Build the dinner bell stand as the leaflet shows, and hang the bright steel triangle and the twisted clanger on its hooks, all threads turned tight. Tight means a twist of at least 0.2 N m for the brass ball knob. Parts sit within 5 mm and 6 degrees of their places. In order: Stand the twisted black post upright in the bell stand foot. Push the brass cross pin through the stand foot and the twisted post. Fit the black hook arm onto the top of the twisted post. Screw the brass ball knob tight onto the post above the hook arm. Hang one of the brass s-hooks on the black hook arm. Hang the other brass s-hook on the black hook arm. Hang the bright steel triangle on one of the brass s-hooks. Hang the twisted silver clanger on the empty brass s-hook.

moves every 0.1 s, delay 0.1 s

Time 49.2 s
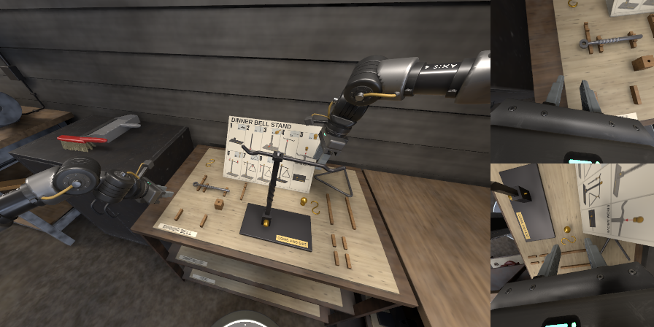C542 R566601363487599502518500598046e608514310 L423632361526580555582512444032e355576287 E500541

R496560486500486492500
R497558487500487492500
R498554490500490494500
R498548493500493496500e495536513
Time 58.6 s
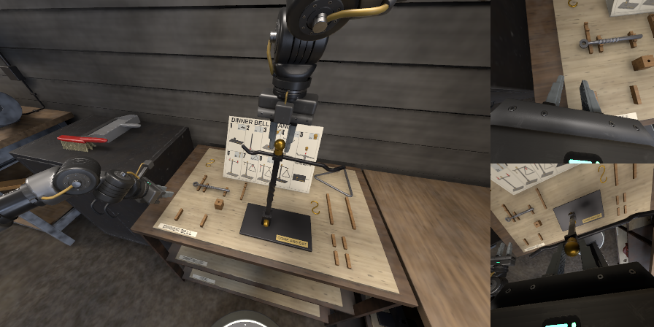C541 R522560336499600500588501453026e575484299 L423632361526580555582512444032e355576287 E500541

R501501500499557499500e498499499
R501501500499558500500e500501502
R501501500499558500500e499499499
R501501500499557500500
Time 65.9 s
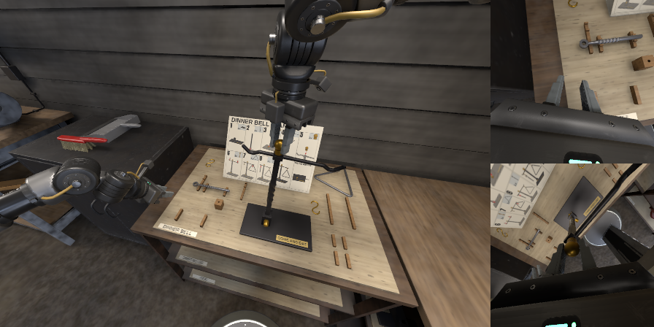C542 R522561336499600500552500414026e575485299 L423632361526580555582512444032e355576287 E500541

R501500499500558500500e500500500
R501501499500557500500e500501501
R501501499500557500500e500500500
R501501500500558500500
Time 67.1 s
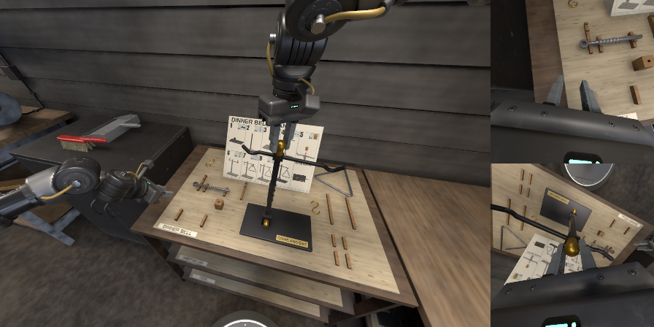C542 R522561336499600500407499463026e576485300 L423632361526580555582512444032e355576287 E500541

R500500500500486500513e498495496
R500500500500472500500
R500500499500458500500
R500500499501449500500
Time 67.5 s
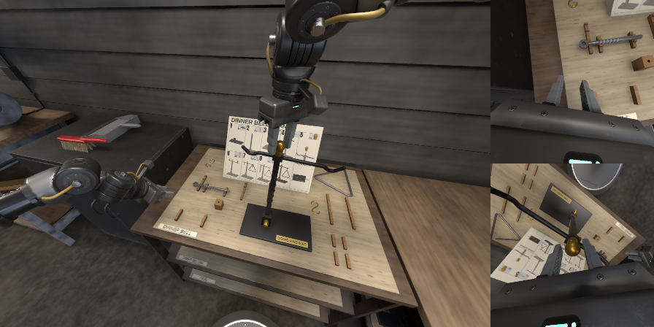C541 R522561336499600499419499442039e575484299 L423632361526580555582512444032e355576287 E500541

R501500500501444500500e496492490
R500500500501443500500
R500499500500443500500
R500500500500442500500e494491489
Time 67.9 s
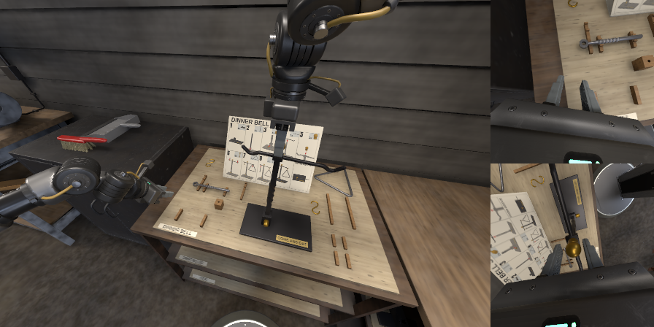C541 R522561336500600500480500402039e573481295 L423632361526580555582512444032e355576287 E500541

R500500500500442501500
R500500500500443501500
R500499500500442500500
R501500500501443500500e497496495
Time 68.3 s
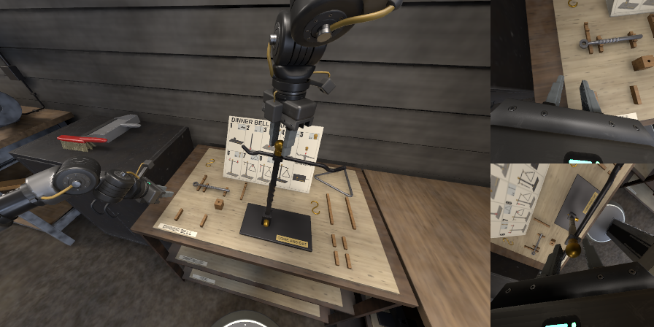C541 R522561336499600499555500417039e571478292 L423632361526580555582512444032e355576287 E500541

R500500500501442500500
R500500499500443501500e502500500
R500500500500443500500
R501500500500443501500e502501502
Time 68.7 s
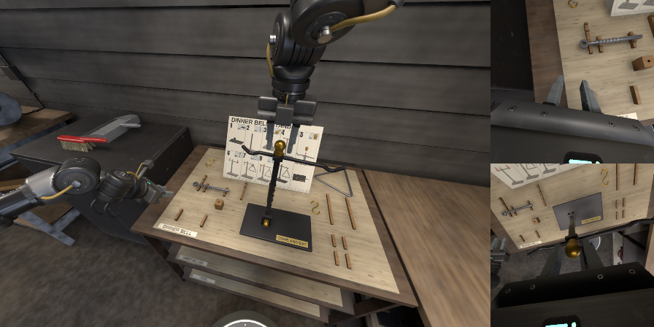C541 R522561336500600499598500480039e570477290 L423632361526580555582512444032e356576287 E500541

R500500500501443500500e502502503
R500499500501442501500
R500500500500443500500e500501500
R500500500500443500500
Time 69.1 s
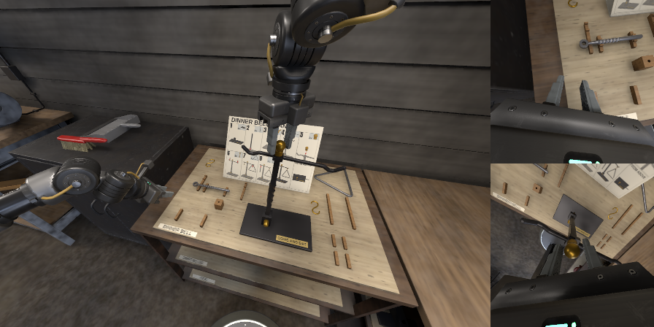C542 R522561336499600500584501555039e571477290 L423632361526580555582512444032e355576287 E500541

R500500500500443500500e500501501
R500499500500442500500
R501500500500443501500e502501502
R501500500500443501500e502500501
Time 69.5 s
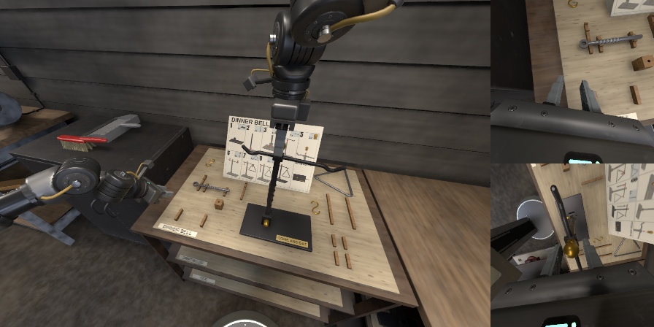C542 R522561336500600499520501598039e570477290 L423632361526580555582512444032e355576287 E500541

R501500500500443501500e502501502
R500500500501442500500e499499499
R499500499501443500500e500500500
R499500499501444500500
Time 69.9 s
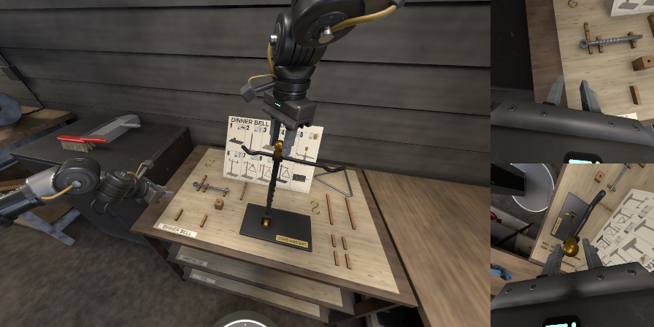C542 R522561336499600500446500584039e570477290 L423632361526580555582512444032e355576287 E500541

R500500500500451500500e498499498
R501500500500461500500
R501500500500478500500
R500499500500491500500
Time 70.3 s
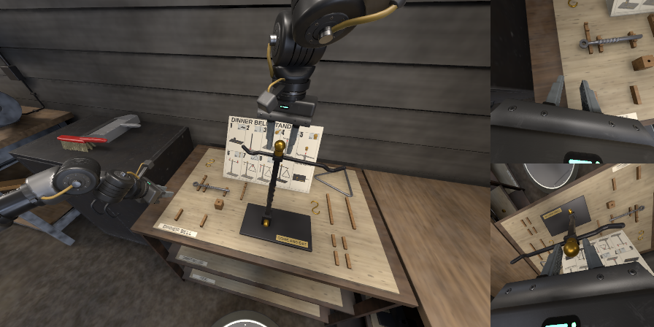C541 R522561336500600500407500537039e570477289 L423632361526580555582512444032e355576287 E500541

hold
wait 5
R500499499
hold
hold
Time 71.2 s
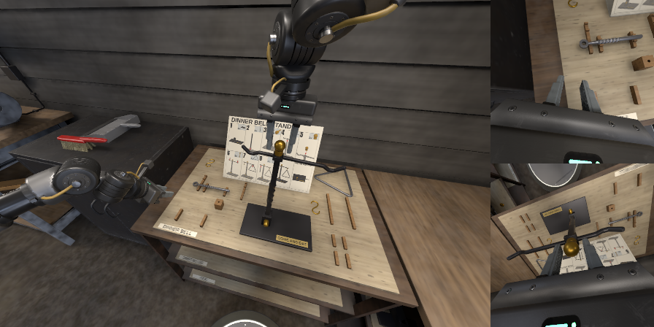C541 R522561336500600500406500534039e569476289 L423632361526580555582512444032e355576287 E500541

hold
R501500500500513500461
R500500500500527500500
R500500500500542500500
R500501500500551500500
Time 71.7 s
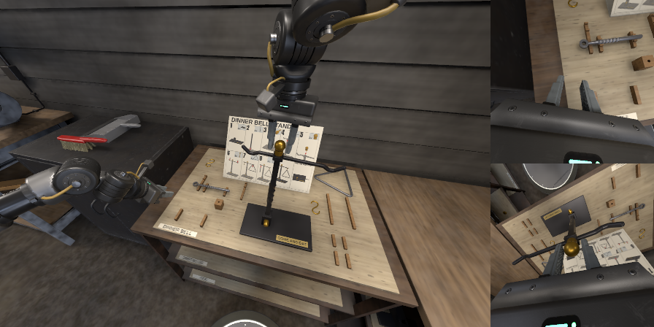C541 R522561335500600500413500549028e570477290 L423632361526580555582512444032e355576287 E500541

R500501500500557500500
R500501500500557500500
R500501500500558500500
R500501500500557500500
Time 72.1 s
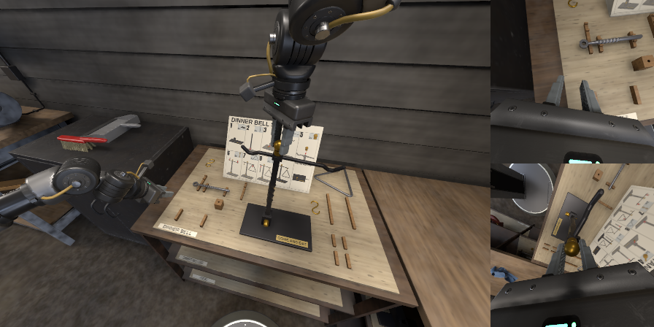C541 R522561335500600500468500595027e573480294 L423632361526580555582512444032e355576287 E500541

R500501500500557500500e504507508
R500501500500557500500
R501501500500557500500
R501501501500558500500e503506507
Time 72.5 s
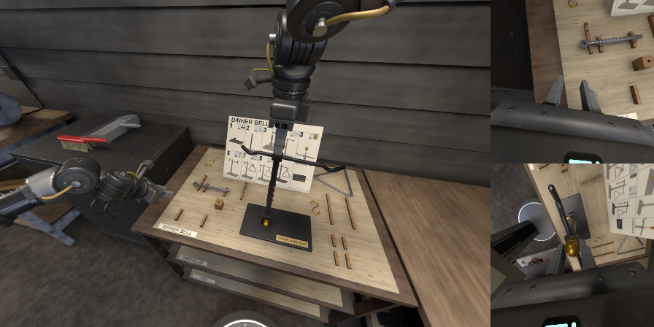C541 R522561335499600500544501590027e574483297 L423632361526580555582512444032e355576287 E500541

R501501501500558500500e500501502
R500501500500558499500
R500501499500558499500e498499499
R500501500500558499500
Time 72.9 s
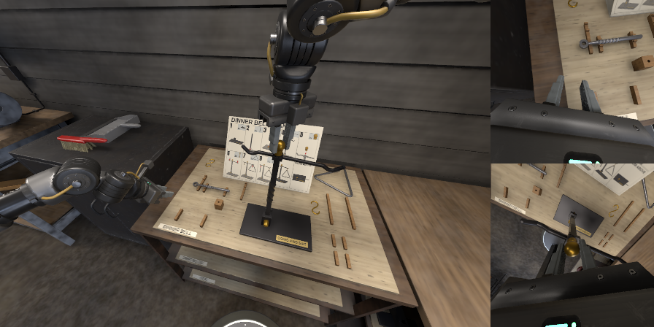C541 R522561336499600500595501533027e576485299 L423632361526580555582512444032e355576287 E500541

R501501500499557499500e498498498
R501501500499558499500e498499499
R501501500499558499500e498499499
R500501500500558499500e498500499
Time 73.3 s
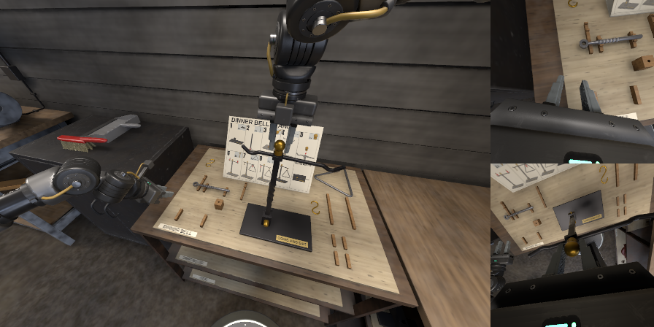C541 R522561336499600500590501456027e575484299 L423632361526580555582512444032e355576287 E500541

R500501500500557499500
R500501500499557499500e498499499
R501501500499557500500
R501501500499557500500e500499499
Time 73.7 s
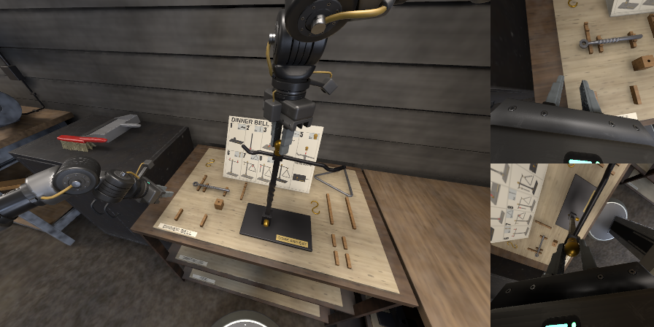C541 R522561336499600500532500405027e575485299 L423632361526580555582512444032e355576287 E500541

R501501500499558500500e500500500
R501501500499558500500e499500500
R501501499499558500500e500500500
R501501499499556500500
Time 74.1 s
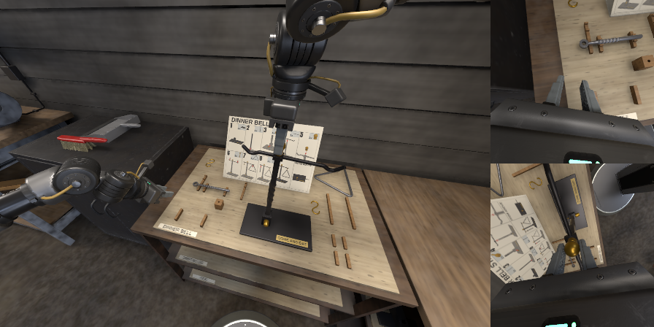C541 R522561336499600500456500410027e575484299 L423632361526580555582512444032e356576287 E500541

R500501499500549499500
R500501500500539500500
R501501500500523500500
hold
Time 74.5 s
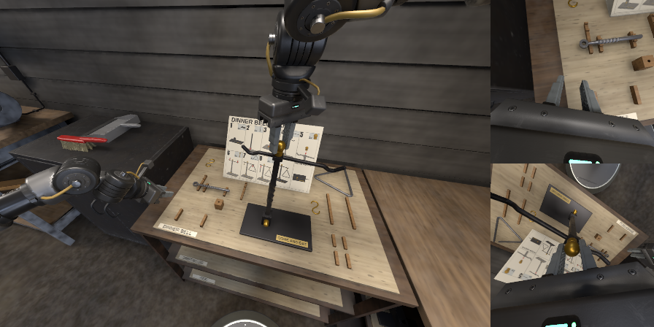C541 R522561335500600500410500457027e576486300 L423632361526580555582512444032e355576287 E500541

hold
hold
R500501500500486500513e497496496
R500501500500472500500
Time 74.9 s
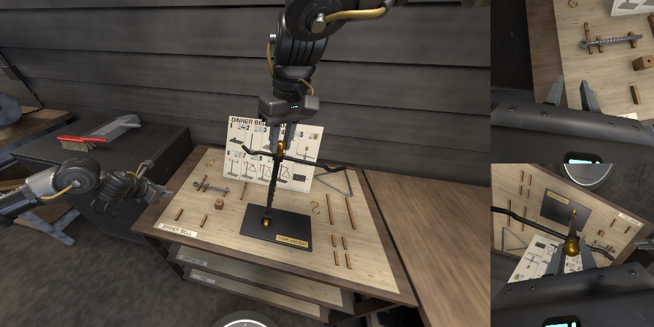C541 R522561335499600500407499464027e576486301 L423632361526580555582512444032e356576287 E500541

R500501500500457500500
R500500500500448500500
R500499500500444500500e496490490
R500499500501442500500
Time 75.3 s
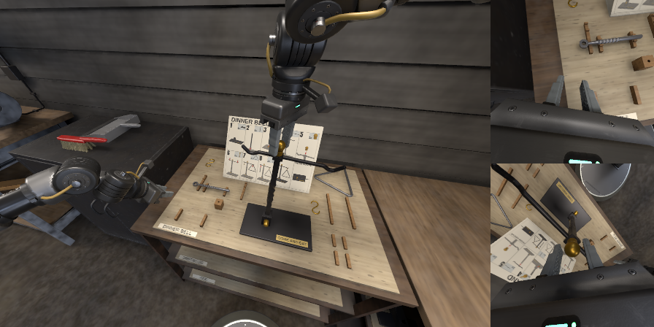C542 R522561335500600499435499424040e575484299 L423632361526580555582512444032e355576287 E500541

R501499500501442500500
R500500500500443500500
R500500500500443500500e495491490
R500500500500442501500
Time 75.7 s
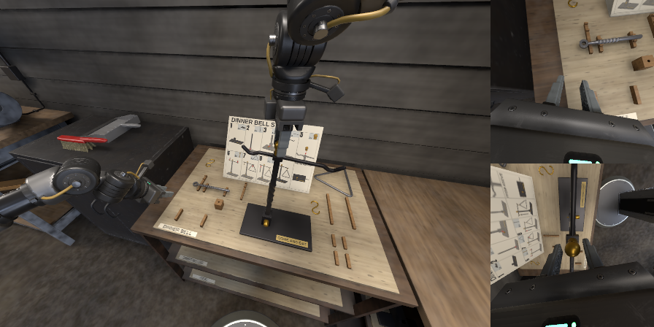C541 R522561336500600500508500400040e573481295 L423632361526580555582512444032e355576287 E500541

R500499500500442501500
R500500499500443500500e494492489
R501500500501444500500e496496493
R500500500501442500500
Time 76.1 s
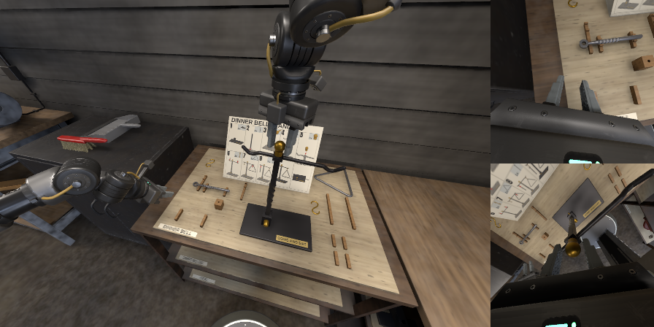C541 R522562336500600499576500435040e571478291 L423632361526580555582512444032e355576287 E500541

R500500500500443501500e502500500
R500500500500443501500
R501500500500442501500e502501502
R501500500501442500500
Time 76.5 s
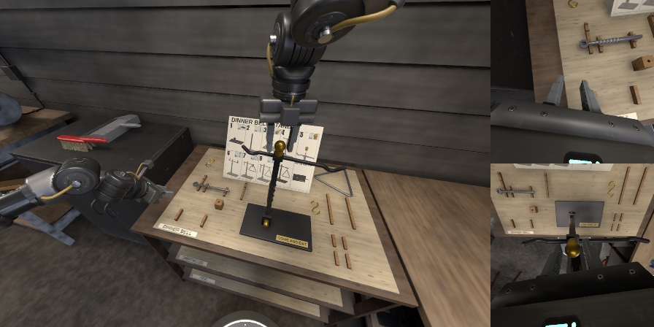C541 R522562335499600499600501507040e570477290 L423632361526580555582512444032e355576287 E500541

R500500500501442500500e501502502
R500500500501442500500
R500499500500443500500e501501502
R500499500500442500500
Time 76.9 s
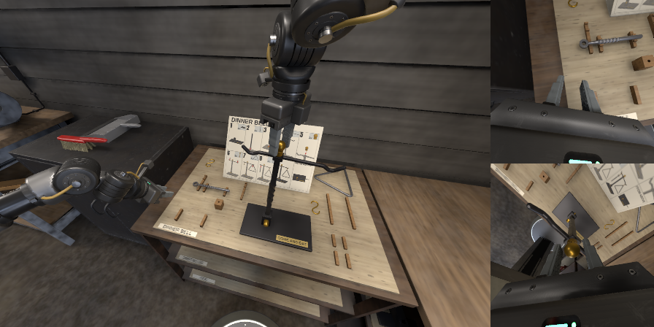C541 R522561336500600500565500576040e571477290 L423632361526580555582512444032e355576287 E500541

R500500500500442500500e501501502
R500500500500443500500
R500500500500443501500e502502502
R500500500500443501500e501501501
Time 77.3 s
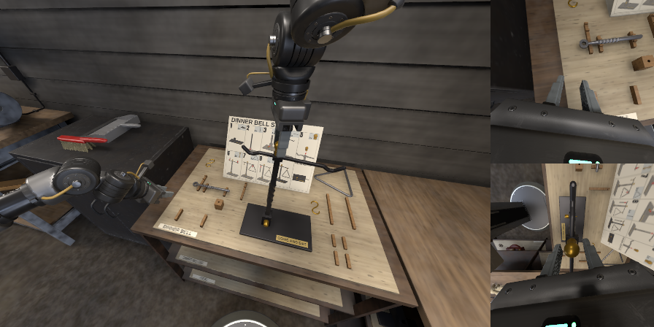C541 R522561336500600500492500600040e570477290 L423632361526580555582512444032e355576287 E500541

R501500500500442500500e502502502
R501500500501444500500
R500500500500451500500
R500500499500461500500
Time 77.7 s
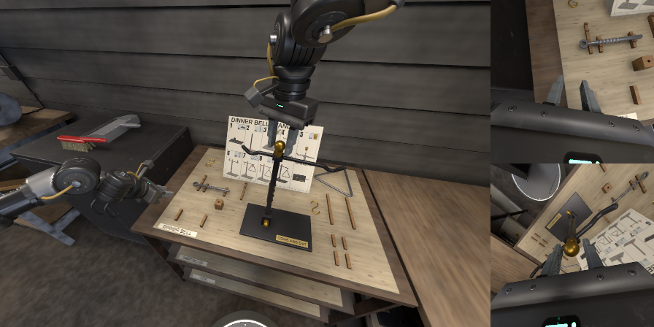C542 R522561336499600500425500566040e570477290 L423632361526580555582512444032e355576287 E500541

R500500499500477500500
hold
hold
hold
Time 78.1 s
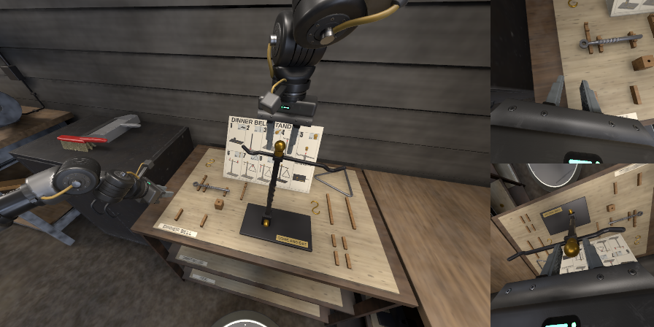C541 R522561335500600500406500535040e569476289 L423632361526580555582512444032e355576287 E500541

R500499500500513500460
R500499500500528500500
R500500500500543500500
R500500500500551500500
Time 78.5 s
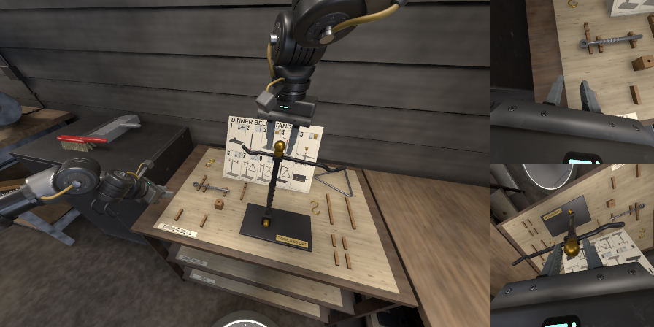C541 R522561335500600500413500550033e570477289 L423632361526580555582512444032e356576287 E500541

R500500500500556500500
R500500500500557500500
R500501500500557500500
R500501500500557500500
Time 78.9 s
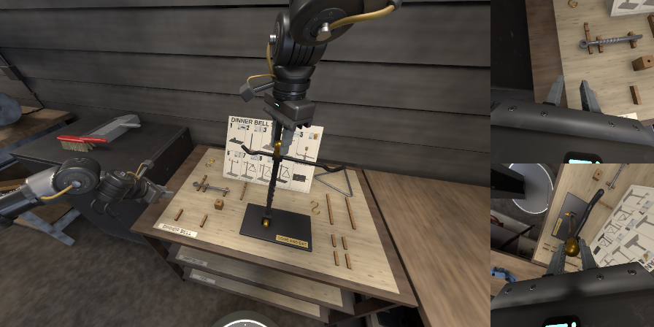C542 R522561335500600500469500595027e572480293 L423632361526580555582512444032e355576287 E500541

R500501500500557500500e504507508
R500501500500558500500
R500501500500557500500
R500500501500558500500
